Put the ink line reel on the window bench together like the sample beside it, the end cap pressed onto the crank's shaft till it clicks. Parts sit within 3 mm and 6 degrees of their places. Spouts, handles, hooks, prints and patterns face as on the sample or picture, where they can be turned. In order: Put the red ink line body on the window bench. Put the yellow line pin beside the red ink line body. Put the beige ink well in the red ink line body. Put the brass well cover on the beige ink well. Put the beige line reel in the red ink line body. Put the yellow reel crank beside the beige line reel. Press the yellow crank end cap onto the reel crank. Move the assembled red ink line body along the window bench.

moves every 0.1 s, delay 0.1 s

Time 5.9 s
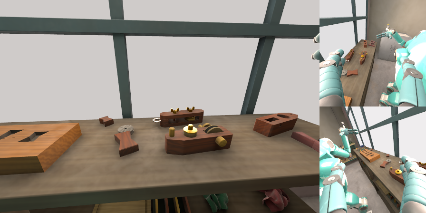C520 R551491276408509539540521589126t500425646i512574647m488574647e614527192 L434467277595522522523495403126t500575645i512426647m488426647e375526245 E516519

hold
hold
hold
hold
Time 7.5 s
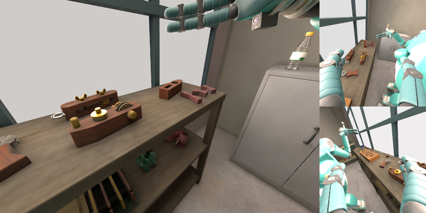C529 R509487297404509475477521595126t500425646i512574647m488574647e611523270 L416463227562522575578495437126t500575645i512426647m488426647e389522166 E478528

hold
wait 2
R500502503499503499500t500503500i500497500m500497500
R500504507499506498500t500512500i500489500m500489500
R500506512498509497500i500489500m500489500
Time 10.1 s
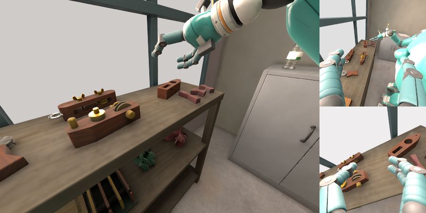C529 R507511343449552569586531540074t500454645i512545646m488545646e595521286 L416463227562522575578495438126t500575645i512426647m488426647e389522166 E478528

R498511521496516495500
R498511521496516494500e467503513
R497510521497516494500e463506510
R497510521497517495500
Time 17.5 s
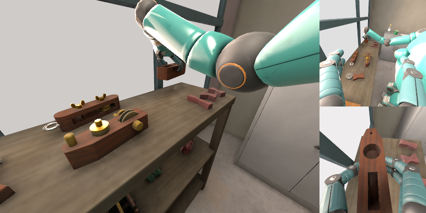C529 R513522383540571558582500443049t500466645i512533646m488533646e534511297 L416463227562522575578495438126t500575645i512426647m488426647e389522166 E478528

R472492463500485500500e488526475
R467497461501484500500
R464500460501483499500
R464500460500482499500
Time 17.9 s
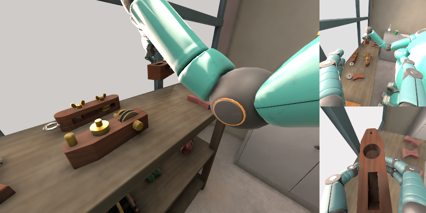C529 R499520366525570567594501465049t500466645i512533646m488533646e530522287 L416463227562522575578495438126t500575645i512426647m488426647e389522166 E478528

R464500460500482500500
R465501461500483500500e496513483
R465501461500483500500e497511485
R465500461500482500500
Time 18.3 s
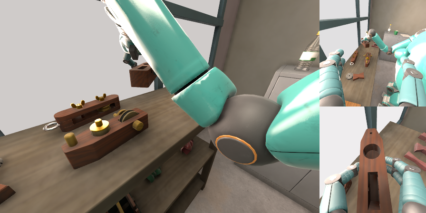C529 R483520349506570571600501491049t500466645i512533646m488533646e528528279 L416463227562522575578495438126t500575645i512426647m488426647e390522166 E478528

R465500461500482500500
R465500461500483500500
R465500461500483500500e493505486
R465500461500482500500e494504488
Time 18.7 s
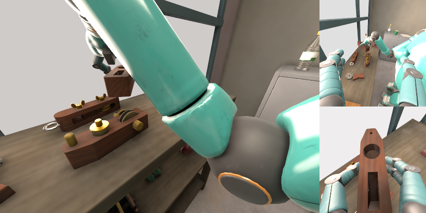C529 R468520332487570570598501518049t500466645i512533646m488533646e525531272 L416463227562522575578495438126t500575645i512426647m488426647e390522166 E478528

R465500461500482500500e493503488
R465501461500482500500e492503487
R465500462500482500500e492501490
R466500462500483500500e494499496
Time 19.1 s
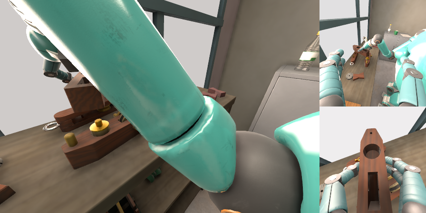C529 R454521317471570565591500541049t500466645i512533646m488533646e523533267 L416463227562522575578495438126t500575645i512426647m488426647e390522166 E478528

R468499465500484500500e493497496
R472500469500485500500e493498494
R479500477500489500500
R487500485500493500500
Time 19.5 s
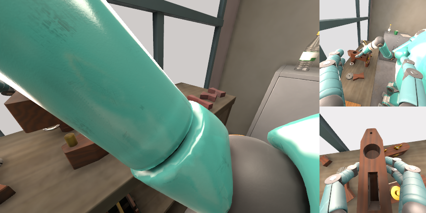C529 R439521301456570556579500562049t500466645i512533646m488533646e519532264 L416463227562522575578495438126t500575645i512426647m488426647e390522166 E478528

R494499493
hold
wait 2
B499501500
B498503500
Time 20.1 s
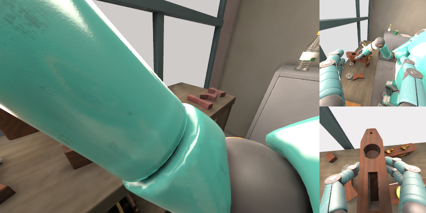C529 R437521300454570555577500564049t500466645i512533646m488533646e518532263 L416463227562522575578495438126t500575645i512426647m488426647e390522166 E478528

B497505499
B495507499
B494510499
B493512499
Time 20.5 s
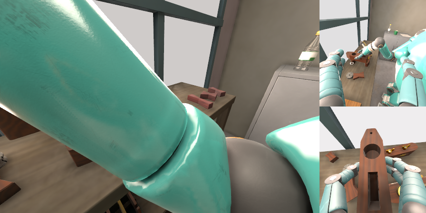C529 R437521300454570555577500564049t500466645i512533646m488533646e518532263 L416463227562522575578495438126t500575645i512426647m488426647e389522165 E478528

B492513498
B490515498
B489518497
B488520497
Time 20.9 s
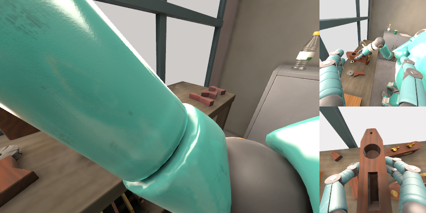C529 R437521300454570555577500564049t500466645i512533646m488533646e518532262 L416463227562522575578495438126t500575645i512426647m488426647e389522165 E478528

B487521497
B485523497
B484524497
B484526497
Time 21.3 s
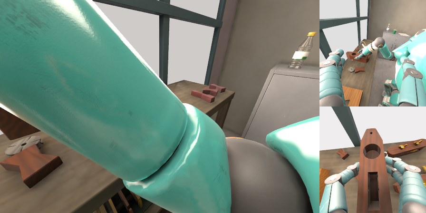C529 R437521300454570555577500564049t500466645i512533646m488533646e518532262 L416463227562522575578495438126t500575645i512426647m488426647e389522165 E478528

B483528497
R499499500 B482530496
B481531496
B480532496
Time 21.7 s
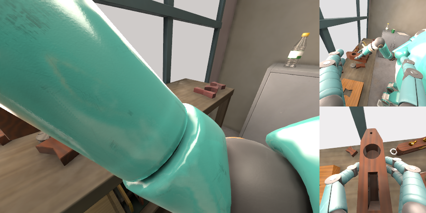C529 R437521300454570555577500564049t500466645i512533646m488533646e517532262 L416463227562522575578495438126t500575645i512426647m488426647e388522164 E478528

B479533496
B478534495
B477536495
B477537495
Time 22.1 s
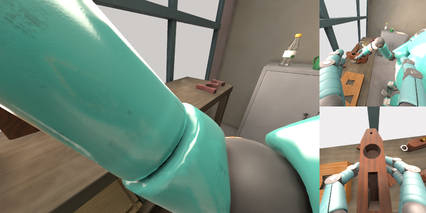C529 R437521300454570555577500564049t500466645i512533646m488533646e517532262 L416463227562522575578495438126t500575645i512426647m488426647e388522164 E478528

B477538495
B477538495
B476538495
B475539495
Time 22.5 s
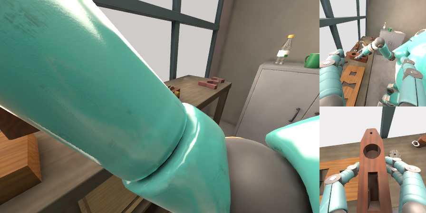C529 R437521300454570555577500564049t500466645i512533646m488533646e518532264 L416463227562522575578495438126t500575645i512426647m488426647e390522166 E478528

B475540495
B475540495
B475540495
B475540495
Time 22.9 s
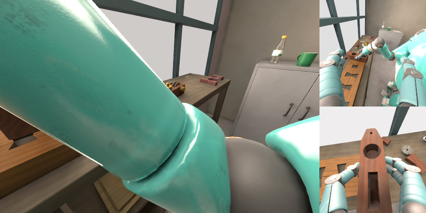C529 R437521300454570555577500564049t500466645i512533646m488533646e517532262 L416463227562522575578495438126t500575645i512426647m488426647e388522164 E478528

B475540495
B475540495
B475540495
B475540495
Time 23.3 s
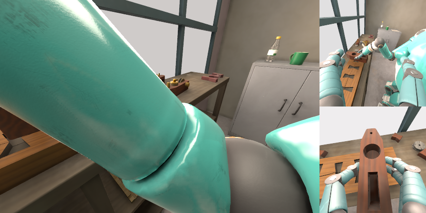C529 R437521300454570555577500564049t500466645i512533646m488533646e517532262 L416463227562522575578495438126t500575645i512426647m488426647e388522164 E478528

B476539495
B477538495
B477538495
B477537495
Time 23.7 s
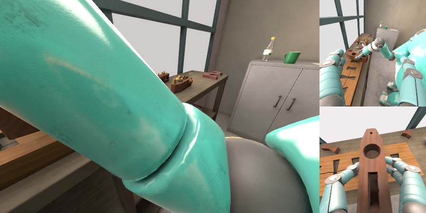C529 R437521300454570555577500564049t500466645i512533646m488533646e517532262 L416463227562522575578495438126t500575645i512426647m488426647e388522164 E478528

B477536495
B478535495
B479533496
B480532496
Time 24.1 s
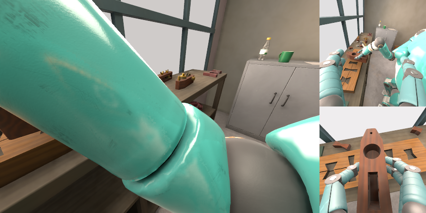C529 R437521300454570555577500564049t500466645i512533646m488533646e517532262 L416463227562522575578495438126t500575645i512426647m488426647e388522165 E478528

B480531496
B481530496
B482529496
B484527496
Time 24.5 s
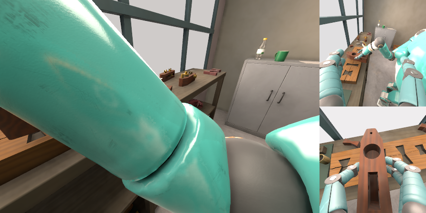C529 R437521300454570555577500564049t500466645i512533646m488533646e517532262 L416463227562522575578495438126t500575645i512426647m488426647e388522165 E478528

B485525497
B485523497
B486521497
B488520498
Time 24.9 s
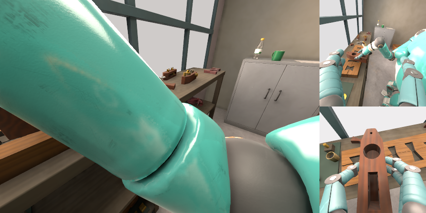C529 R437521300454570555577500564049t500466645i512533646m488533646e518532263 L416463227562522575578495438126t500575645i512426647m488426647e389522165 E478528

B489518498
B490516498
B491514498
B492512498
